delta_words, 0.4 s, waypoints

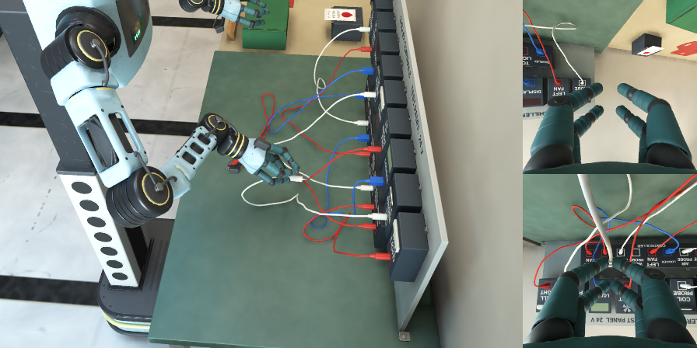R 64 955 812, 84 53 -10, 12 0 99, 3, tips 18 -8 131, 19 11 131, -19 7 130, -19 -6 130. L -4 885 1393, 89 38 25, -27 -1 96, 18, tips 18 18 131, 19 -17 131, -19 -17 131, -19 17 131. Base. Camera 1112, 0 76 65, 100 0 0

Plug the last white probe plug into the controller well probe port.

R right 21 down 50 away 88 cw 1 close 3t500503499i500495498m500497499r500504499 L right 0 tipaway 0 open 1t500500500i500499500m500501499r500500500 B500500500
